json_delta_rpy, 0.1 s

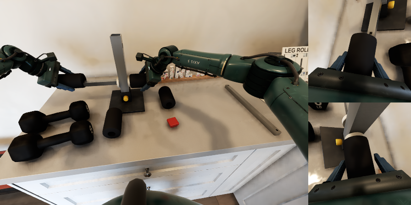R 668 -18 120, 44 50 -75, 86 0 50, 84. L 686 319 127, 44 -48 -76, -86 -1 -50, 69. Base. Head -7 40. Camera 114 -10 442, 76 -9 -64, -12 -99 0

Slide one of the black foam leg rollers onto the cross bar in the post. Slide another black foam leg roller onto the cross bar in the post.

{"right": {"position": {"x": 0.8, "y": -20.7, "z": 0.0}}, "left": {"position": {"x": -2.0, "y": 1.7, "z": -1.2}, "grip": 0.54}}
